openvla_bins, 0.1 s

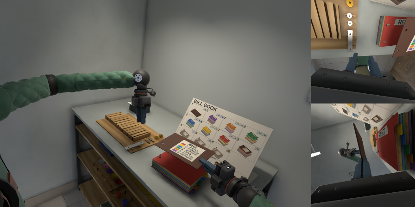R 184 231 757, -55 -35 75, -8 92 37, 2. L -72 84 956, 0 100 9, 56 8 -83, 33. Base. Camera 605, 10 -93 -36

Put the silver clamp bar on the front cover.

130 139 131 125 129 131 0 123 143 136 140 121 131 77 128 128 128
